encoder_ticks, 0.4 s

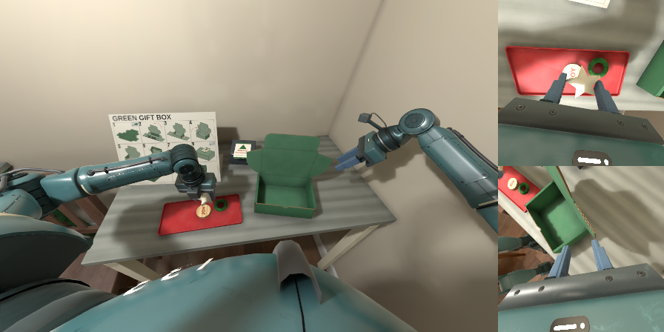R joints 58 40 -47 76 88 -84 -46, 565 -202 977, 10 53 -84, 95 -30 -7, 40. L joints 49 57 -67 118 59 -85 68, 404 241 875, 14 1 -99, 18 -98 2, 53. Torso joints 436. Base. Head 12 45. Camera 109 17 1366, 69 15 -71, 21 -98 0
2711,2499,1516,2914,3044,1091,1525,40,2610,2697,1282,3386,2716,1084,2817,53,436,0,0,2048,2184,2561

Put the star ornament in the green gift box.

2804,2419,1493,2736,3054,994,1285,40,2690,2495,1273,3240,2709,1011,2787,51,436,0,0,2048,2185,2561
